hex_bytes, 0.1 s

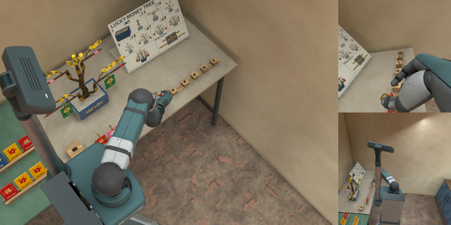R -62 2034 1221, -36 62 70, 89 0 45, 15, tips 15 26 124, 15 68 125, 7 43 74. Base. Camera 2172, 0 88 48, 100 1 0

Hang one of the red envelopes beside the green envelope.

7FF7FA83E800800800E7B80180F8008007F4800800800800800800800
